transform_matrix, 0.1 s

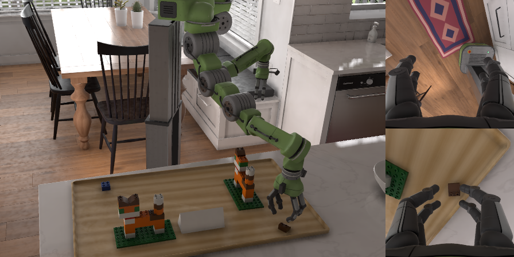R 470 -638 70, -1 2 -100, 85 -52 -1, 39, tips 19 -27 147, 18 28 147, -18 27 147, -18 -28 146. L 317 395 73, 0 0 -100, 0 -100 0, 126, tips 18 74 147, 18 -74 147, -18 -74 147, -18 74 147. Base. Camera 381 -1862 982, -17 87 -46, 98 20 3
right matrix: 0.521 0.853 -0.005 0.470 0.853 -0.521 0.015 -0.638 0.010 -0.013 -1.000 0.070; gripper: 0.039; thumb: 0.019 -0.027 0.147; index: 0.018 0.028 0.147; middle: -0.018 0.027 0.147; ring: -0.018 -0.028 0.146
left matrix: 1.000 0.000 -0.001 0.317 0.000 -1.000 0.001 0.395 -0.001 -0.001 -1.000 0.073; gripper: 0.126; thumb: 0.018 0.074 0.147; index: 0.018 -0.074 0.147; middle: -0.018 -0.074 0.147; ring: -0.018 0.074 0.147
base: 0.000 0.000 0.000

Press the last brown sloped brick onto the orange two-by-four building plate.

right matrix: 0.551 0.835 -0.003 0.469 0.835 -0.551 0.000 -0.651 -0.002 -0.002 -1.000 0.060; index: 0.018 0.027 0.147; ring: -0.018 -0.027 0.147
left matrix: 1.000 0.000 -0.002 0.316 0.000 -1.000 0.000 0.396 -0.002 0.000 -1.000 0.073
